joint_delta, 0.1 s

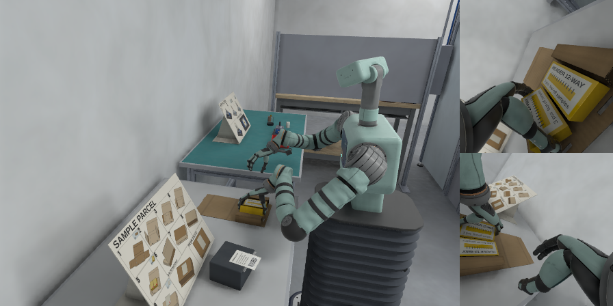R joints 28 50 -29 129 58 -66 46, 444 -117 135, 22 27 -94, 77 54 34, 50, tips 13 8 104, 18 71 105, 3 71 105. L joints 42 24 -59 115 51 -135 110, 423 74 34, 8 29 -95, -100 5 -7, 81, tips 12 11 102, 18 -95 100, 3 -95 102. Torso joints 289. Base. Camera 261 1252 787, 20 -90 -38, -97 -23 2

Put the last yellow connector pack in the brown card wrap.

R500500500500500500500499t500500500i500500500m500499500 L500500499500500501500496t500485503i500510504m500508502 B500500500
